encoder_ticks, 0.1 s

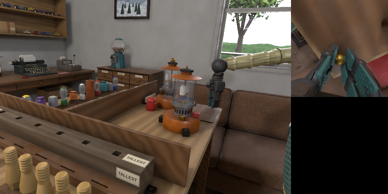R joints 130 70 44 120 -83 -78 -15, 605 -410 28, 0 -1 -100, 86 -52 0, 19. Torso joints 508. Camera 170 702 358, 64 -72 -27, -73 -68 5
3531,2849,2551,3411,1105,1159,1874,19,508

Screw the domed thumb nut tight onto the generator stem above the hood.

3562,2830,2569,3417,1144,1132,1770,0,508
